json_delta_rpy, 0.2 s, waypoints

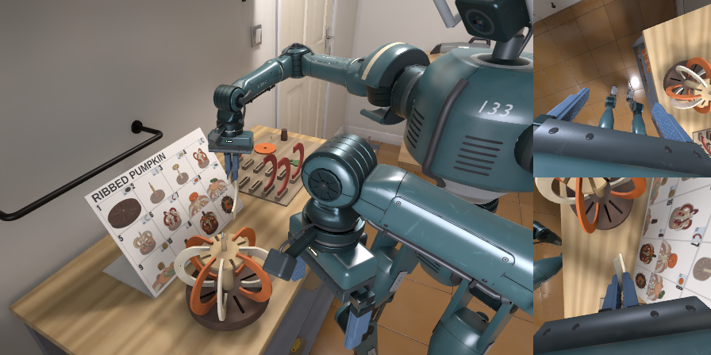R 383 -401 219, 6 8 -99, 81 -59 0, 6. L 477 109 327, 0 0 -100, 0 -100 0, 110. Base. Camera 686 334 719, -41 -73 -54, -87 49 -1

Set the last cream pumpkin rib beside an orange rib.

{"right": {"position": {"x": 34.4, "y": 53.0, "z": 4.0}, "rotation": {"roll": 0.0, "pitch": 0.0, "yaw": 3.5}, "grip": 0.00}, "left": {"position": {"x": 0.0, "y": 0.2, "z": -0.1}}, "base": {"forward": -0.1, "left": -0.1, "turn_left": 0.0}}
